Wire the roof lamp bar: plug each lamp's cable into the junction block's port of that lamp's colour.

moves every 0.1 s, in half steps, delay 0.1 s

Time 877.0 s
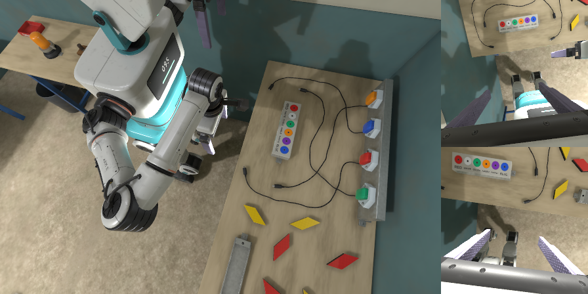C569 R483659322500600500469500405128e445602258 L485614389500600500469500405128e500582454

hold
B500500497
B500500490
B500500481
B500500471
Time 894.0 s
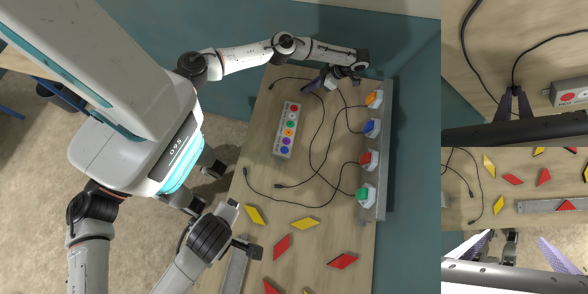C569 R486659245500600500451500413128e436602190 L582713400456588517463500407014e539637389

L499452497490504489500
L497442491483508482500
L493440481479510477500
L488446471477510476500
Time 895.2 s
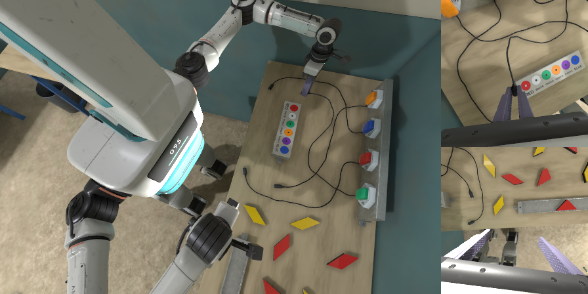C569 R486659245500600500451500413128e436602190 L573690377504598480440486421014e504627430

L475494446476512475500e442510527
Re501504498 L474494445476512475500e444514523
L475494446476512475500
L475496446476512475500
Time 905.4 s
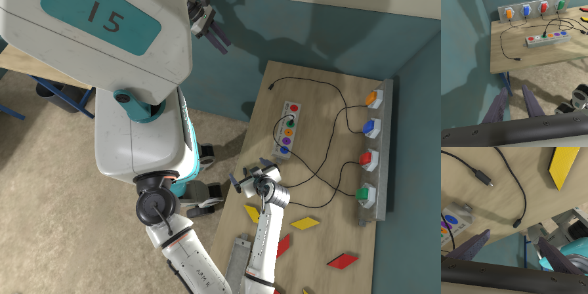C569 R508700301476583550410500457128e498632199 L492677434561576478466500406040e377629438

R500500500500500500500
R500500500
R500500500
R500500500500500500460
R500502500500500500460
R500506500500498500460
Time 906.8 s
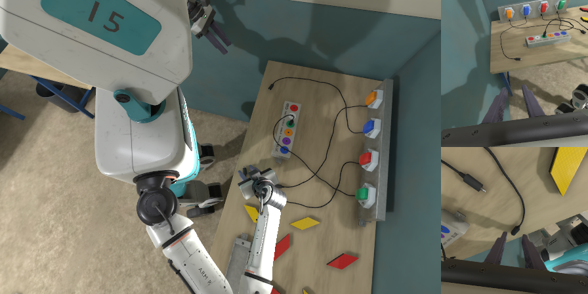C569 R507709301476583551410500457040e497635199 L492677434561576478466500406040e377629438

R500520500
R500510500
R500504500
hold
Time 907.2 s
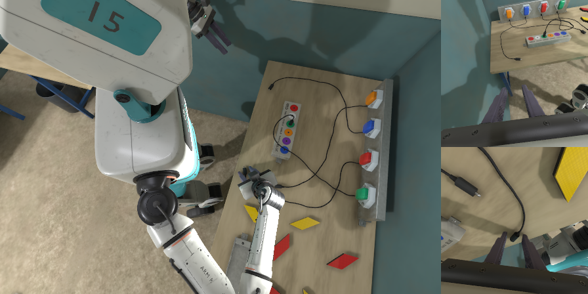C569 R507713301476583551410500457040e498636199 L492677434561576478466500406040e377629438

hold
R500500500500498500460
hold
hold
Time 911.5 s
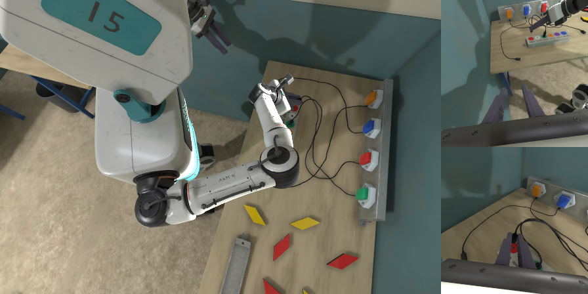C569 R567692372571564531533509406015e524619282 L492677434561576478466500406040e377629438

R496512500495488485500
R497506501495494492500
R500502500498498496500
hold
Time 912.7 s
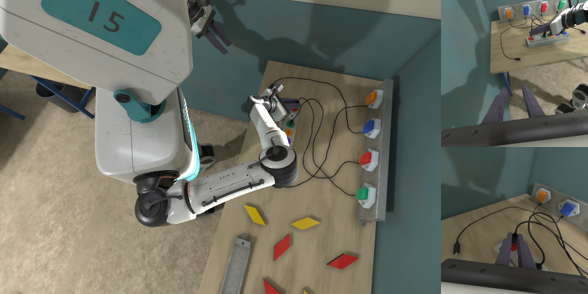C569 R566697372575556535542500409015e524622283 L492677434561576478466500406040e377629438

R497514501
R500512500
R500514500499500502500
R498520499498500503500
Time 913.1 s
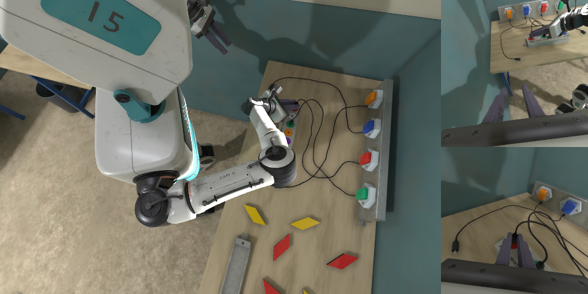C569 R566700372575555535542500409015e524624284 L492677434561576478466500406040e377629438

R497528498
R495534497497500508500
R495538497
R495536497
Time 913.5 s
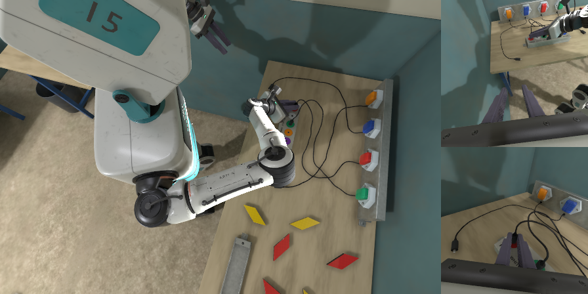C569 R566701372576555535542500409015e524625284 L492676434561576478466500406040e377629438

hold
R495530497
R497514498496500507500
R497508498497500505500
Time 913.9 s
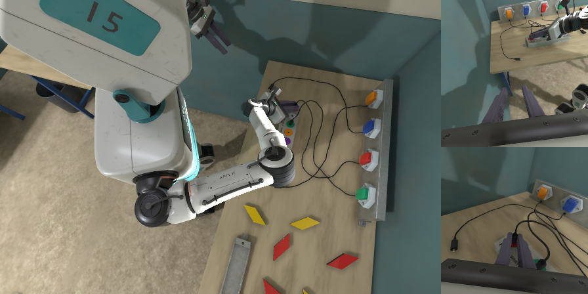C569 R566702372575556535542500409015e524626284 L492677434561576478466500406040e377629438

R498502499
R498498499499500502500
R498496499
hold
hold
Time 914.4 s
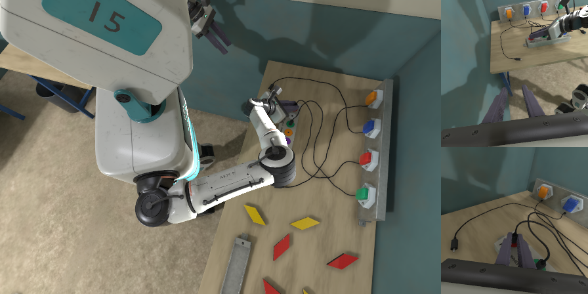C569 R566702372575557535542500409015e524625284 L492677434561576478466500406040e377629438

R498496499500500500511 L500500500499496502500
L501500498498492506500
L504500498497488512500
L509500494495482518500
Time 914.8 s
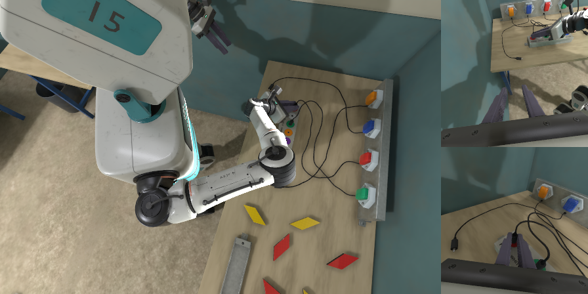C569 R566702372575556535542500409024e524625284 L493677434559578480470498405040e378628439

L518502490493478522500
R501500498 L528502487492476523500
R492498495 L537500483493474526500
R482492491501500503500 L543500478493474526500
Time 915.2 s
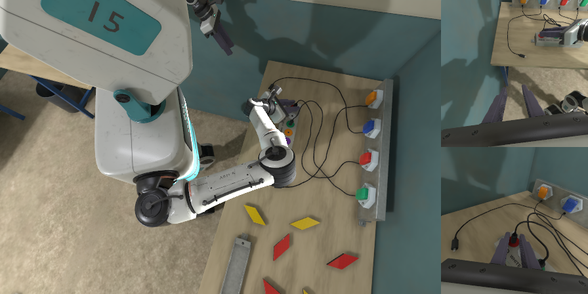C569 R565701371575557535542500409026e524625284 L497677432548586484488489401040e388625446

R476482489497502512500 L548502474492474523500
R475472486495506523500 L551502473492474523500
R478460486495508530500 L552500474492474523500
R485454483495510533500 L553500473492476523500
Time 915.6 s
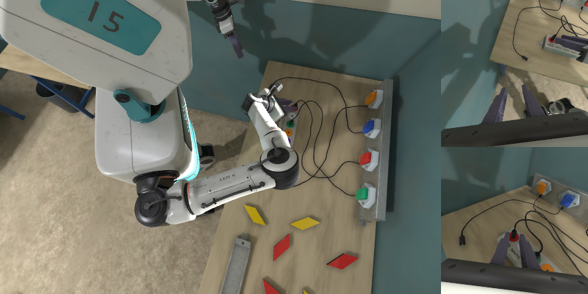C569 R560696369568566531539503408026e524620281 L508677426533593487510482402040e411626454

R488452471494510534500 L553500473494476524500
R487454458493508536500 L553500473494474524500
R487460439493508536500 L552500472493474522500
R483470423494510534500 L552500472493476522500e596494481
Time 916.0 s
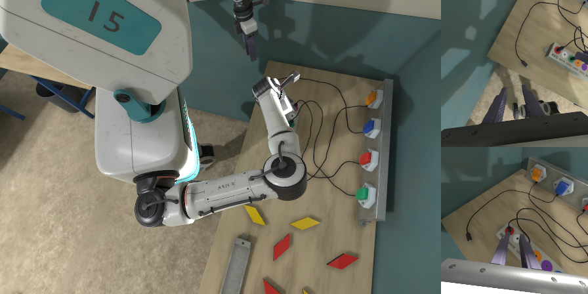C569 R557685359548585523531509405026e525609270 L521677419516598486535481408040e442628454

R480484413494510534500 L553506473494476524500e593492474
R480496406493510536503 L553514473494474524500
R479504403493510536500 L551530473492474523500
R479504403492508535507 L551544473493476522500
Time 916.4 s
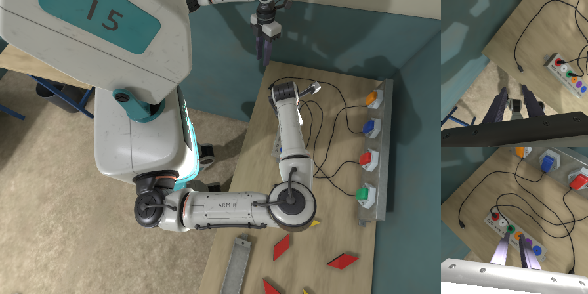C569 R553682341528594518522511403026e525607258 L532679414502598482553484417040e458627449

R479504403492510535500 L547556476495476523500
R480504402493510536511 L542564479493474522500
R480506402493510536500 L533564486493474522500
R479508403492510535503 L524560489493476522500
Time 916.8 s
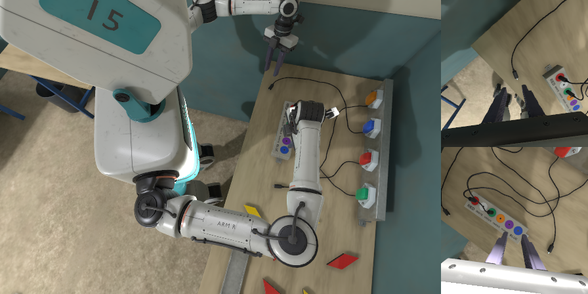C569 R549683320503599512512512401037e524610242 L541692409488596476570491429040e474631439

R478518405492510535500 L514544493495480518500
R480532406492508535500 L507528497496482514500
R482542410492508535500e490528467 L503516499496488509500
R481548419493510536500e494532477 L502510501498492506500
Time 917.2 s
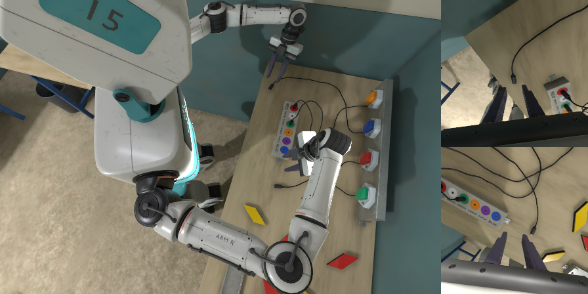C569 R544688299478597507503508400040e521616231 L544700408479593469581499441040e483636430

R485548435494510534500e502534494
R489546450493508533500
R492534471493506529500
R495524485495506523500
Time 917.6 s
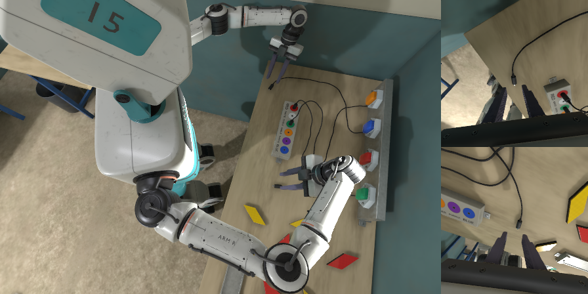C569 R541698286453588506494503400040e521623229 L544701407478592468582500443040e484637429

R497514493496504514500
R499508497497502508500
R500502500500502504500
R502500501
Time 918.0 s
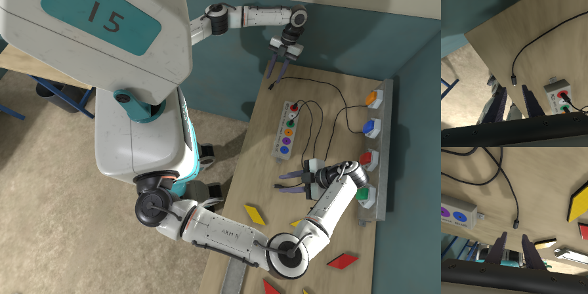C569 R541701285444583505491500400040e523627233 L544701408478592468582500443040e484637429

hold
R500500500
L500502500
L500510500
L499522497500502500492
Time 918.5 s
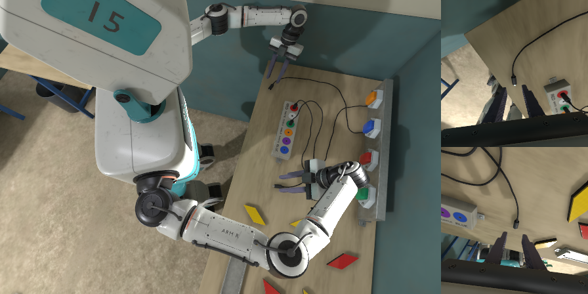C569 R541701285444583506491500400040e523627233 L544702408478592468582500443040e484637429

L499534497e506508494
L500542500500500500491
L500540500500500500500
L500534500
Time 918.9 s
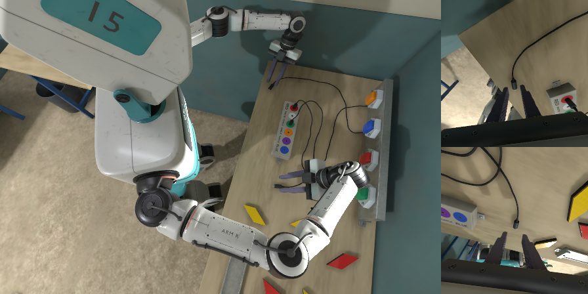C569 R541701285444583506491501400040e523627233 L544708407478592468582500442031e484639428

L500522500
L500512500
L500506500
hold
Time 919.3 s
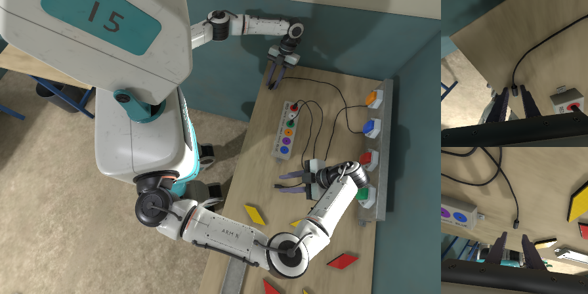C569 R541701285444583506491500400040e523627233 L544713407477592468581500442031e485642427

hold
L500498500500500500469
hold
hold
hold
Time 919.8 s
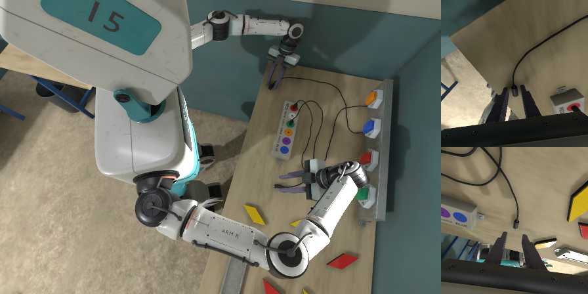C569 R541701285444583506491500400040e523627233 L544714407477592468581500442015e485642427

hold
hold
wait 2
L500486500
L500468500502502497500
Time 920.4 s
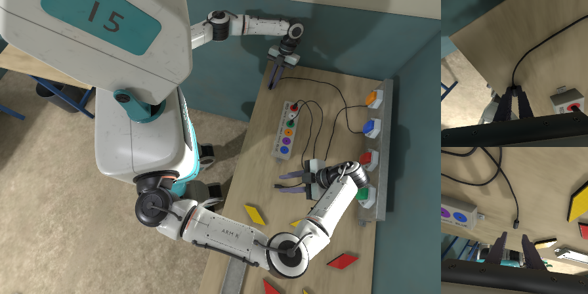C569 R541701285444583506491500400040e523627233 L544713407477592468581500442014e485642427

L503452495506508487500
L504442486508514477500
L504442472510516473500
L504448457511516472500e473470530
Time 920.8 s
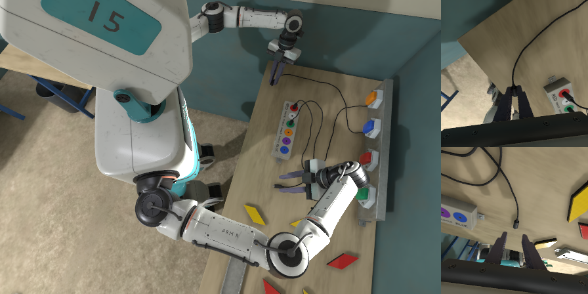C569 R541701285444583506491500400040e523627233 L545701404490597476575492435014e478636435

L508456443511518472500
L509464432511518472500
L509474420511518469500
L509482416511518469500
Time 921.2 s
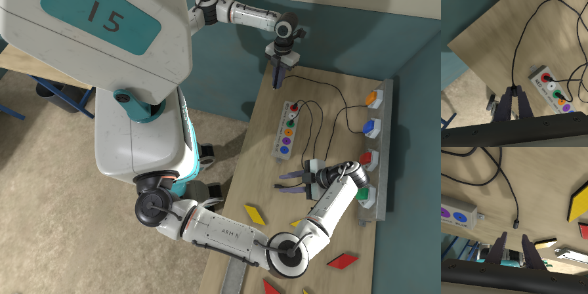C569 R541701285444583506491500400040e523627233 L547693392507599485565484425014e476632437

L508488414510518470500
L509492413511518472500
L509494413512518470500e524496477
L507496412511518469500e527494472
